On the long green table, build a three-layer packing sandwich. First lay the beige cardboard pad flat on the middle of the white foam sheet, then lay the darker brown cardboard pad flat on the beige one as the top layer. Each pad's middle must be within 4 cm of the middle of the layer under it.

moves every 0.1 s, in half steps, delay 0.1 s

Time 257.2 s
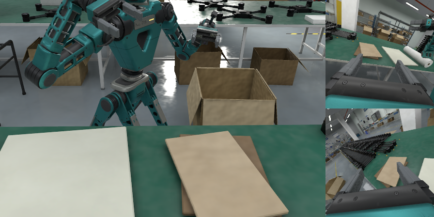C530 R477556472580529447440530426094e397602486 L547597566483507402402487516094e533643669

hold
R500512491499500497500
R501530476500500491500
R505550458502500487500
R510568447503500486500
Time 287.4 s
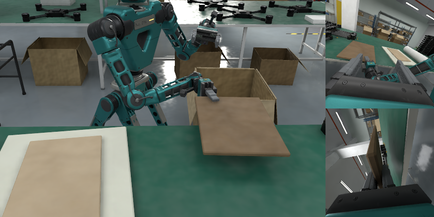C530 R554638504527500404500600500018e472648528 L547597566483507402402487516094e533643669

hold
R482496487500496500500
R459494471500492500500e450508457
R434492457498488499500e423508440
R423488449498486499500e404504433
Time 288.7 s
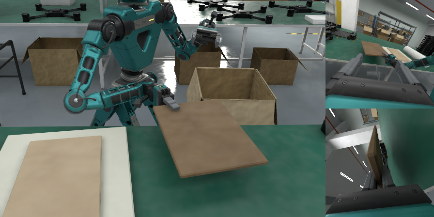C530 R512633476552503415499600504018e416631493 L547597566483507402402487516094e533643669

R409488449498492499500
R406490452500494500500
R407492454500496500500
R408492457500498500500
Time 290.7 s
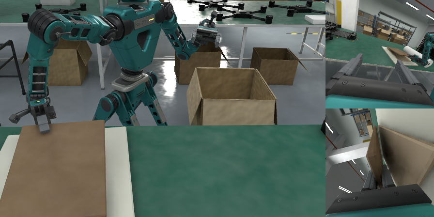C530 R410635441544514411497599515018e412559477 L547597566483507402402487516094e533643669

hold
hold
R500498500500500500510
R500498500500500500508
hold
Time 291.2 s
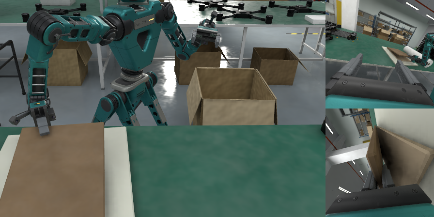C530 R410636441544514411497599515018e411560477 L547597566483507402402487516094e533643669

hold
R500502500503500499507
R500502500511500501500
R501504498521500503519
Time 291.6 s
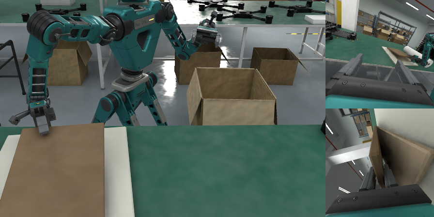C530 R410636441544515411497599515026e411560477 L547597566483507402402487516094e533643669

R501504498529500505500
R501506498532500507515
R500506496535500506500
R500506496537500507513
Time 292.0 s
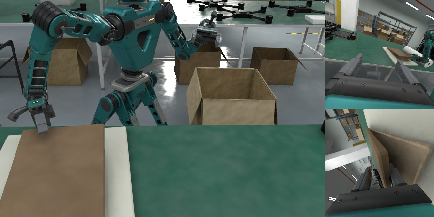C530 R410637440543533416494594534054e418553478 L547597566484507402402487516094e533643669

R501504498537500507500e555468502
R502504501535500506511
R500506504535500506500
R497506510535500506508
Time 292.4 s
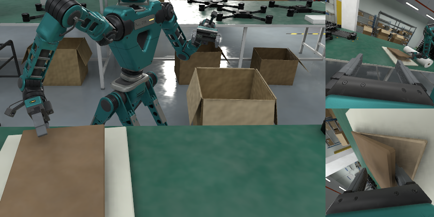C530 R411638440541557429490580558076e428545478 L547597566484507402402487515094e533643669

R496504513535500506500
R496504518529500505506
R495502524520500505500
R495496529512500503503
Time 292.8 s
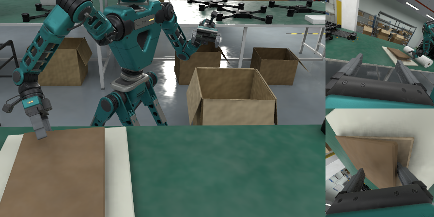C530 R410640443538575445487563577090e436542479 L547597566484507402402487516094e533643669

R495486533505498504500
R493470537500494509500e525486508
R491448540496492513500e539476517
R491438540492490516500e540470522
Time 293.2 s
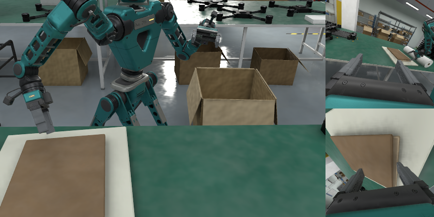C530 R408636450535579450482558579093e440540480 L547597566484507402402487516094e533643669

R493444537491492513500e534474521
R493452532494492513500e538492510
R493456528494492513500e558540482
R494460526495494511500e564574465
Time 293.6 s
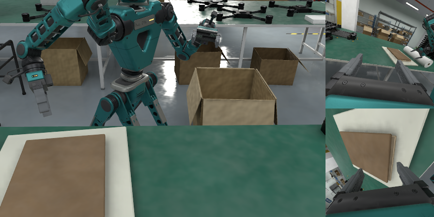C530 R407624458530580447471560574093e449535484 L547597566484507402402487516094e533643669

R496472518496496507500e540564473
Re515530487
R499498502
hold
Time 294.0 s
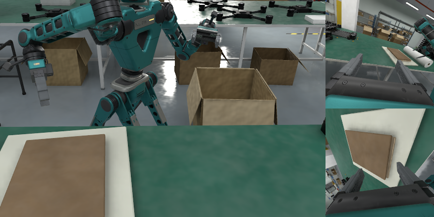C530 R406617462526580446465560572093e459547479 L547597566484507402402487515094e533643669

hold
hold
hold
hold
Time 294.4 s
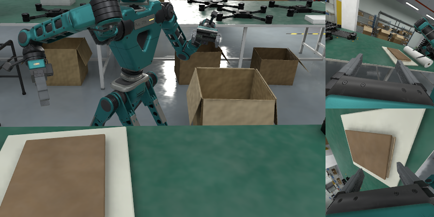C530 R406617462527580446465560572093e458547479 L547597566483507402402487516094e533643669

hold
hold
hold
hold
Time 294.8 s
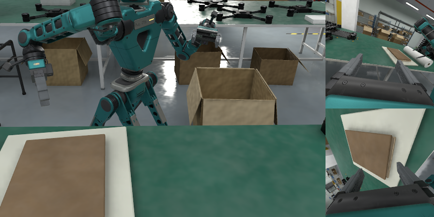C530 R406618462527580446465560572093e458547479 L547597566483507402402487516094e533643669

done
